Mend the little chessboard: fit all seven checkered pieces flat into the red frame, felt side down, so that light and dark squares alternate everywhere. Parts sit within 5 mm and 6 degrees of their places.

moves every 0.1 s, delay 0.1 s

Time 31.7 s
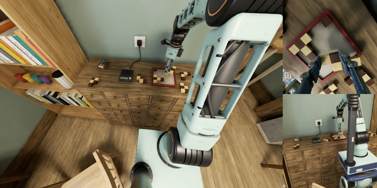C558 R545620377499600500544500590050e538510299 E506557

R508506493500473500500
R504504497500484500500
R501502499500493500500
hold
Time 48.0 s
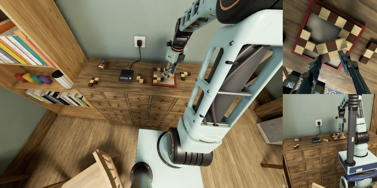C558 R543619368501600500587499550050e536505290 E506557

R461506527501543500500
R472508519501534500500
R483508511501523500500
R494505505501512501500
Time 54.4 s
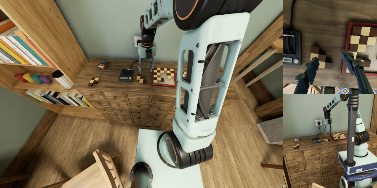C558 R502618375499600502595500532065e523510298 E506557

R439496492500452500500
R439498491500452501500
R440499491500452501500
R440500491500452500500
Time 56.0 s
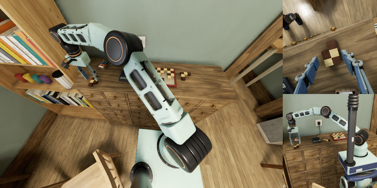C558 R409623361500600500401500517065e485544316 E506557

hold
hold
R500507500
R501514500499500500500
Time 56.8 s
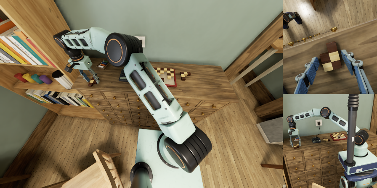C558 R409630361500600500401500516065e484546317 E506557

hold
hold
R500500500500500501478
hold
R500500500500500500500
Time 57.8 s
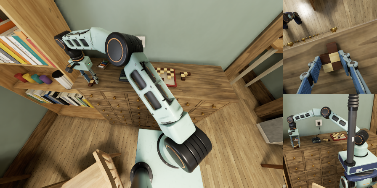C558 R409630361499600500401499516050e485545317 E506557

R506484501
R525478501500504500500
R544478501499510500500
R559481501499522500500
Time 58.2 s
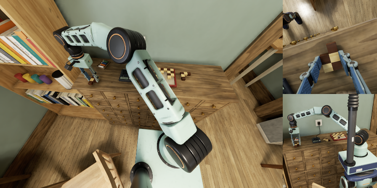C558 R414625361499600500402499518050e489540317 E506557

R563487501499533500500
R565491501499540500500
R566493502499542499500
R565494501499542499500
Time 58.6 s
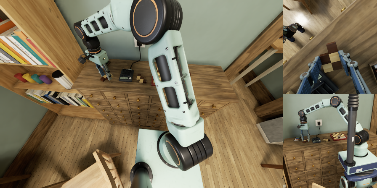C558 R441618362498600500419498559050e508522310 E506557

R565495501499543499500
R566496501499543499500
R566497502499543499500
R565498502499543500500
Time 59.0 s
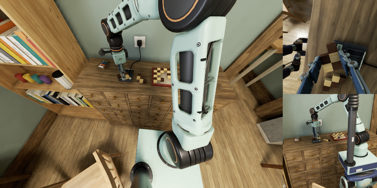C558 R469616362498600500471499596050e520511299 E506557

R566499501499543499500
R565500501499542499500
R565501501499542499500
R566502501499543499500
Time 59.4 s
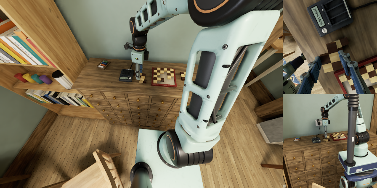C558 R497616363498600500535501594050e528506291 E506557

R565502501499543499500
R564503501499542499500
R565505501499542499500
R562507501499542499500
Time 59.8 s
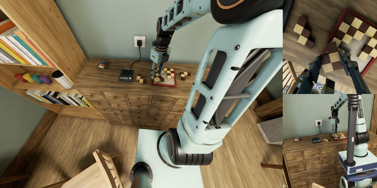C558 R526617363498600500585502553050e534504287 E506557

R555509501499540499500
R541510501499532498500
R524509501499521499500
R509505501500510499500
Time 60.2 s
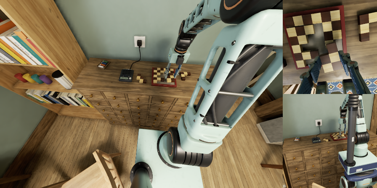C558 R549621364498600499600502498050e538506291 E506557

R502502500
hold
hold
hold
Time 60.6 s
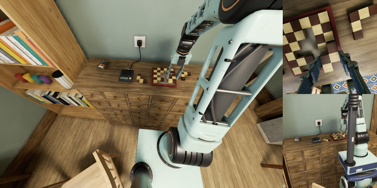C558 R552622364499600499599501489050e538506292 E506557

R500502501
R500504501501500499500
R500505501
R499505500
R500505500
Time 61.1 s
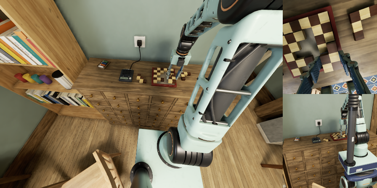C558 R552624364500600500599500489050e538506292 E506557

R500505500
R500505500
R500506500
R500505500
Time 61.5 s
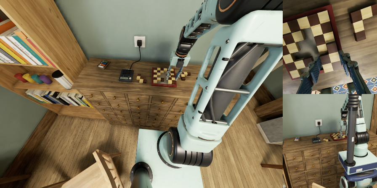C558 R552626364500600500599500489050e538507293 E506557

R500505500
hold
hold
hold
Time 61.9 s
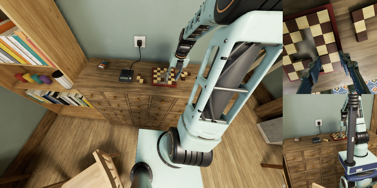C558 R552628364500600500599500489050e538507294 E506557

R500500500501500500515
hold
R500500500500500500500
hold
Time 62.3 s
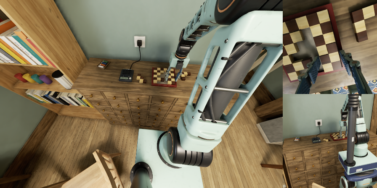C558 R552628364500600500599500489062e538507294 E506557

R500499500
R500495500
R501490500500501500500
R504483502500504500500
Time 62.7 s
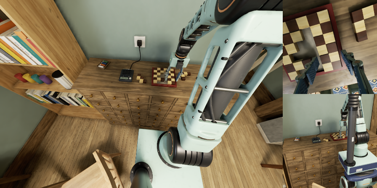C558 R552627364500600500599500489065e538507293 E506557

R509478504500510500500
R518479508500523500500
R525484512500534500500
R528491514500540500500
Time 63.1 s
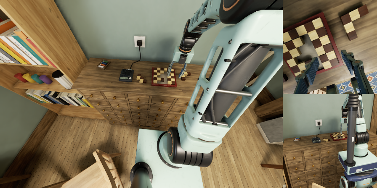C558 R556619366500600500596500471065e539506292 E506557

R530496514500544500500
R529502514500544500500e500511520
R529507514500544500500
R525513512500544499500
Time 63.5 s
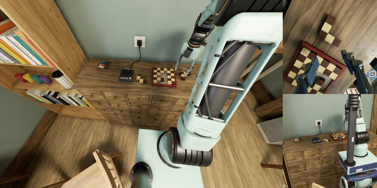C558 R569616372499600500560501420065e539510298 E506557

R521517510500542499500
R512515506501533499500
R505511503501522499500
R501505500501511500500
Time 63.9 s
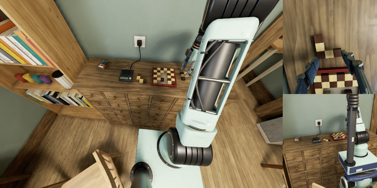C558 R577623376499600500505500400065e540515307 E506557

R501502500500503500500
hold
hold
R499504500500499500526
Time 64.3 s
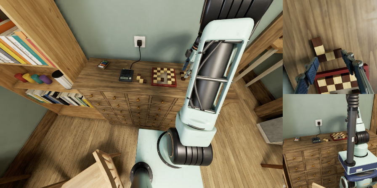C558 R578624377499600500495500400065e540516308 E506557

R499508500
R500509500500500500500
R500509499
R500511499
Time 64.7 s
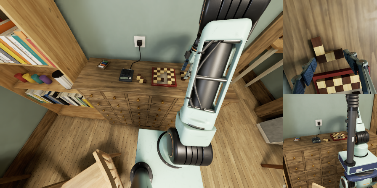C558 R578627377499600500496500400084e540516309 E506557

R500511500
R500507501
hold
hold
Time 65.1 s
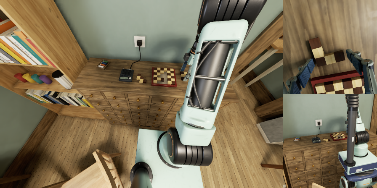C558 R578631377499600500495500400091e540518310 E506557

hold
R500500500500500500478
hold
hold
hold
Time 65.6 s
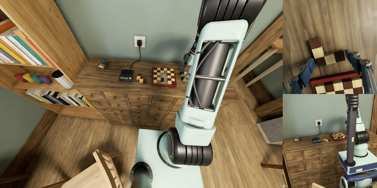C558 R578631377499600500495500400081e540518310 E506557

hold
hold
R500499500
R500496500500500500490
R499490499500498500500
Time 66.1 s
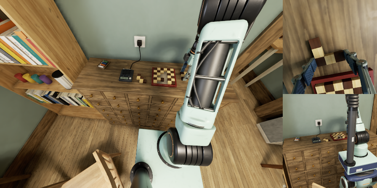C558 R578631377499600500495500400076e540518310 E506557

R497485499500493500500
R493483498500483500500
R488485497500469500500
R484487495500458500500
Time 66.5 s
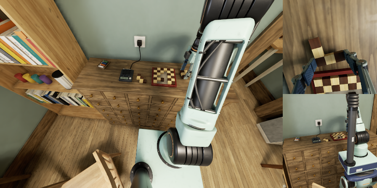C558 R576625376499600500508500400076e540515307 E506557

R481490493499454500500
R480493493499453501500
R480495494500453501500
R480496494500452501500
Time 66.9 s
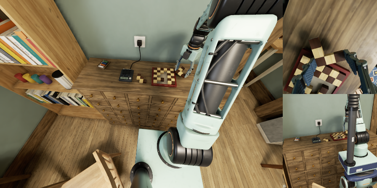C558 R569621374500600500568500426076e540511301 E506557

R479496494500452500500
R479498493500451500500
R479498493500452500500
R479499494500452500500
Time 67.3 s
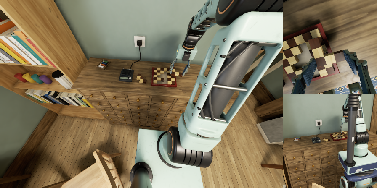C558 R560619371500600500600500490076e541508295 E506557

R479500494499452500500
R479502494499452500500
R479503493500452500500
R480504493500452501500
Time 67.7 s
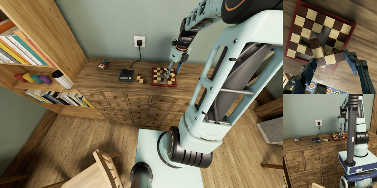C558 R551619368500600500581500558076e540507292 E506557

R481505494500453501500
R486506496500459500500
R491506497500470500500
R496504499500483500500
